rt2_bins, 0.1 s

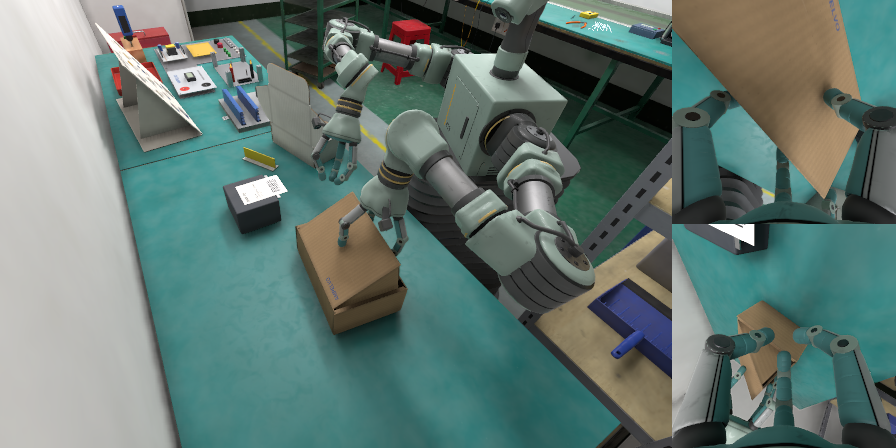R 453 147 131, 27 48 -83, -93 -11 -36, 26, tips 0 -21 145, 18 10 145, -18 10 145. L 392 340 121, 23 7 -97, 93 29 24, 96, tips 0 57 146, 48 -29 146, -47 -29 146. Base. Camera 511 802 655, -8 -69 -72, -100 8 3

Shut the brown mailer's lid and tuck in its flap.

0 136 124 129 120 115 126 201 128 128 128 128 128 128 128 128 128 126 127 127 126 137 128 84 128 128 128 128 128 128 128 128 128 128 128 128
